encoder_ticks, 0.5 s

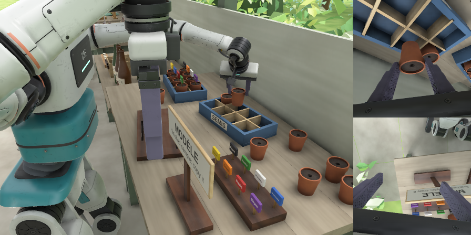R joints 142 69 -105 108 -61 115 -136, 340 -350 324, 0 0 -100, 0 100 0, 128. L joints 98 4 -116 43 -101 89 -73, 670 229 126, 22 55 -81, -93 38 0, 57. Torso joints 372. Base. Camera 353 -748 563, 6 87 -49, 100 -8 -2
3662,2828,849,3281,1358,3358,499,128,3165,2090,730,2535,903,3059,1212,57,372,0,0,2048

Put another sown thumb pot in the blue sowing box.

3663,2829,849,3282,1358,3358,499,128,3140,2088,723,2531,894,3039,1224,47,372,0,0,2048
